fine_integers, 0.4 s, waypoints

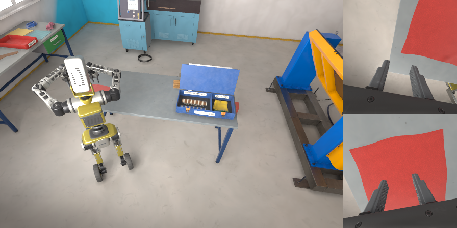R 531 -104 122, 8 -6 -99, -57 -82 1, 47. L 485 123 168, 0 0 -100, -57 -82 0, 40. Base. Camera -1279 -120 1386, 61 -30 -73, -42 -91 2
53143,-10352,12190,29591,-9298,1512,4743,48535,12341,16772,-29990,9352,39,4004,0,0,0

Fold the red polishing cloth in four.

58703,-14396,12682,29833,-9373,758,4043,44068,4322,13652,-30014,9361,48,4004,-17,-1,2
